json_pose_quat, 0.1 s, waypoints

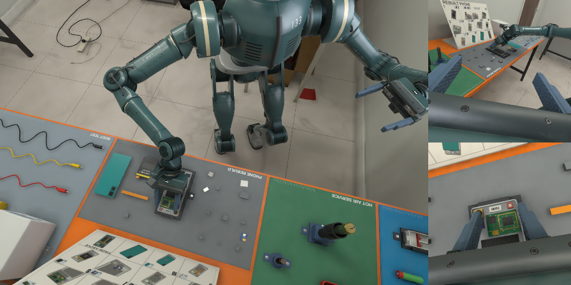R 527 -431 32, 60 -29 -75, -43 -90 0, 55. L 424 201 260, 13 -98 -12, -99 -13 -3, 110. Base. Camera 701 -282 797, -44 5 -90, 17 98 -2
{"right": {"position": [0.527, -0.431, 0.032], "rotation": [0.079, 0.913, -0.206, 0.344], "gripper": 0.055}, "left": {"position": [0.424, 0.201, 0.260], "rotation": [0.428, 0.555, -0.502, 0.506], "gripper": 0.110}, "base": [0.000, 0.000, 0.000]}

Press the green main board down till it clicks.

{"right": {"rotation": [0.079, 0.914, -0.208, 0.339], "gripper": 0.054}, "base": [0.000, 0.000, 0.001]}
